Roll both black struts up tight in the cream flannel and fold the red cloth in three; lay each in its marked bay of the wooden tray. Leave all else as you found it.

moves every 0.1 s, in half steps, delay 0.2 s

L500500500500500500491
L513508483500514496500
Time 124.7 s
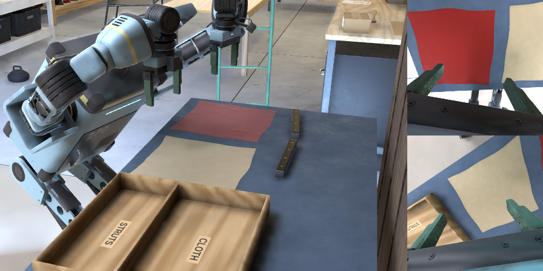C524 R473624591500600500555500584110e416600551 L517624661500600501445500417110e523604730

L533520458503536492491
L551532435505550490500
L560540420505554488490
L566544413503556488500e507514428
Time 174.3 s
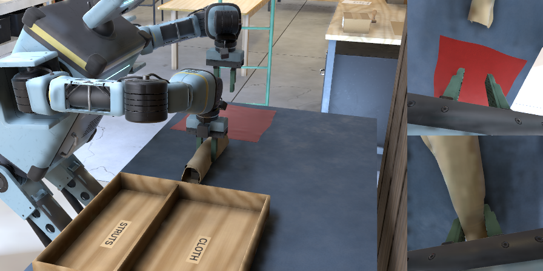C524 R503671597500600500595500470029e468601529 L517638651500600500405500531039e505598726

R468418440
R451456404e434474415
R442484384
R440496381
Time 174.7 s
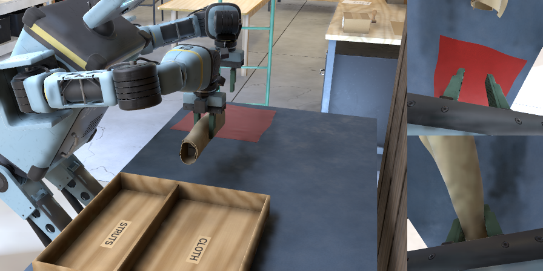C524 R500651590501600500595499469029e462591522 L517638651500600500405500531039e505598726

R438500381500498502500
R438500381e391512420
R438502381498498502500
R438502381498498500500
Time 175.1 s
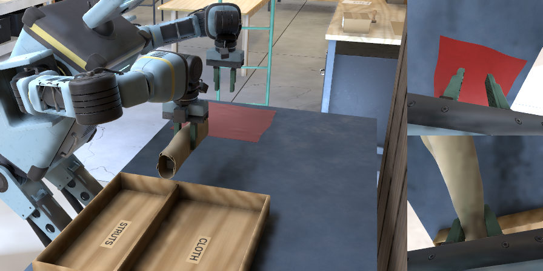C524 R487649565501600501595500470029e442592501 L517638651500600500405500531039e505598726

R438502381
R438500381500498502500
R440500381e377526475
R442500382500498500500e383524488
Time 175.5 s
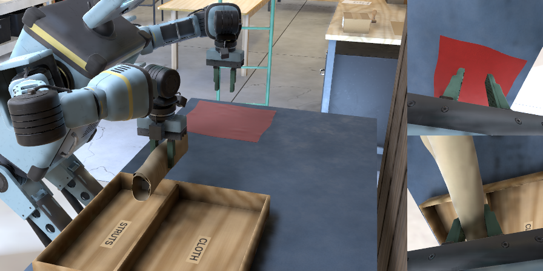C524 R474650539501600500596499471029e416597487 L517638651500600500405500531039e505598726

R444500390
R449500402
R460500421498498502500
R470500440
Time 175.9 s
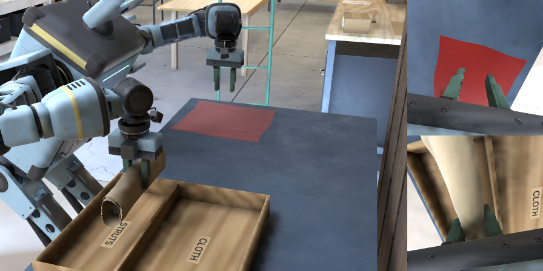C524 R461650514500600501596500473029e390603484 L517638651500600500405500531039e505598726

R484500467
hold
hold
hold
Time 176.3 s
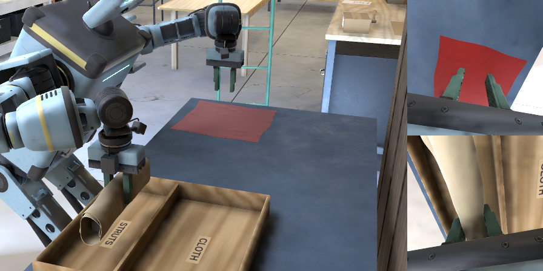C524 R454650500500600500596500474029e380607485 L517638651500600500405500531039e505598726

hold
hold
hold
R508524499
R514550497
